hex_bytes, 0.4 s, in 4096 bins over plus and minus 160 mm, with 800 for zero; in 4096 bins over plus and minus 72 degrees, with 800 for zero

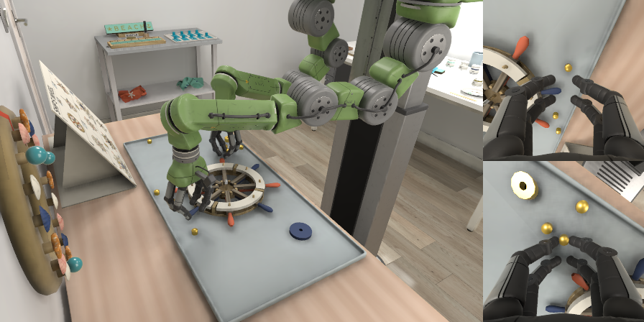R -41 609 1021, -1 100 0, 86 1 -50, 13, tips 18 -13 147, 18 16 147, -18 12 147, -18 -11 147. L -113 559 658, 1 100 0, -71 0 -71, 25, tips 19 21 146, 18 -20 147, -18 -20 147, -18 20 146. Base. Camera 630, 1 54 84, 100 -3 0

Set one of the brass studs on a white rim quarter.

800800800800800800E6A7FB7FD8018007FB7FE8007C980180083A7F6800800800800800800CDB800800800800800800800800800800800800800800800
